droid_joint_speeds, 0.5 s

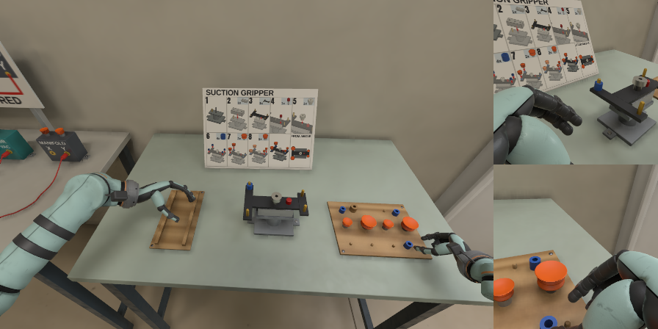R joints -6 74 -22 105 23 -31 125, 428 -449 54, 44 43 -78, 70 -72 0, 18, tips 12 18 105, 13 61 106, 6 36 62. L joints 18 47 -14 103 110 -68 33, 439 186 151, -26 -72 -65, -94 34 0, 55, tips 12 -6 105, 18 -73 106, 3 -73 106. Torso joints 339. Base. Camera 97 4 626, 73 4 -68, 6 -100 0

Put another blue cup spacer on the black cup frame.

[0.12, -0.21, -0.09, -0.16, -0.09, 0.00, -0.08, 0.78, 0.000, 0.000, 0.000, 0.000, 0.000, 0.000, 0.000, 0.000, 0.000, 0.00, 0.00, 0.00, 0.00, 0.00, 0.00, 0.00, 0.32, 0.000, 0.000, 0.000, 0.000, 0.000, 0.000, 0.000, 0.000, 0.000, 0.000, 0.000, 0.000, 0.000]
